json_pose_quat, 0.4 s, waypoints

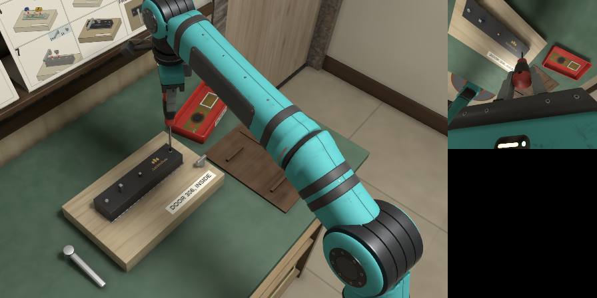R 829 -91 263, 0 0 -100, 82 -57 0, 31. Base. Camera 250 427 992, 41 -52 -75, -72 -69 8
{"arm": {"position": [0.829, -0.091, 0.263], "rotation": [0.000, 0.886, 0.464, 0.000], "gripper": 0.031}, "base": [0.000, 0.000, 0.000]}

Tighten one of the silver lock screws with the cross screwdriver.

{"arm": {"position": [0.829, -0.091, 0.260], "rotation": [0.000, 0.948, 0.319, 0.000], "gripper": 0.022}}
